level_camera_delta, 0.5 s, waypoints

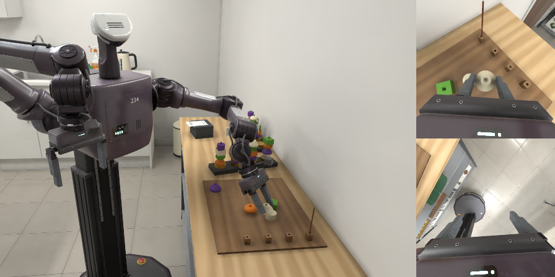R -302 385 682, 0 100 0, -62 0 -78, 110. L 220 621 899, 46 82 -35, -61 0 -80, 48. Base. Camera 702, 1 38 92, 100 -3 0

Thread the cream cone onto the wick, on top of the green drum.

R500500501500500500500 L505446614500490500490 B500500500
